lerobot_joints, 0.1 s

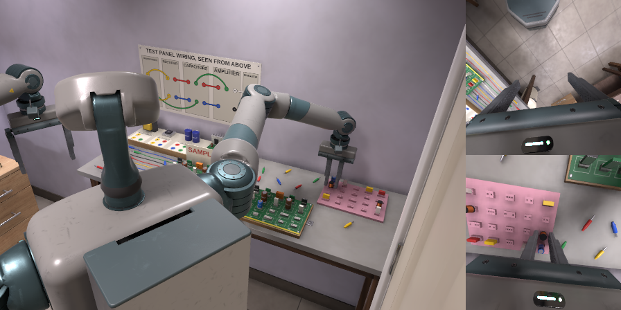R joints 98 44 104 78 80 72 124, 227 -857 35, 0 0 -100, 89 45 0, 27. L joints 104 17 -88 86 -77 97 -110, 623 28 254, 0 0 -100, 0 100 0, 128. Torso joints 648. Base. Camera -440 150 837, 68 -53 -51, -61 -80 2
{"right_j1.pos": 98.2, "right_j2.pos": 44.0, "right_j3.pos": 104.3, "right_j4.pos": 78.2, "right_j5.pos": 79.8, "right_j6.pos": 71.9, "right_j7.pos": 123.7, "right_grip.pos": 21, "left_j1.pos": 103.8, "left_j2.pos": 16.9, "left_j3.pos": -87.5, "left_j4.pos": 86.1, "left_j5.pos": -77.2, "left_j6.pos": 97.2, "left_j7.pos": -109.7, "left_grip.pos": 100, "t1.pos": 648.0, "forward.pos": 0.0, "left.pos": 0.0, "turn_left.pos": 0.0}

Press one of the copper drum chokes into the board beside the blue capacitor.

{"right_j1.pos": 98.1, "right_j2.pos": 44.0, "right_j3.pos": 104.4, "right_j4.pos": 78.1, "right_j5.pos": 79.9, "right_j6.pos": 71.8, "right_j7.pos": 123.7, "right_grip.pos": 21, "left_j1.pos": 103.8, "left_j2.pos": 16.9, "left_j3.pos": -87.5, "left_j4.pos": 86.1, "left_j5.pos": -77.2, "left_j6.pos": 97.3, "left_j7.pos": -109.7, "left_grip.pos": 100, "t1.pos": 648.0, "forward.pos": 0.0, "left.pos": 0.0, "turn_left.pos": 0.0}
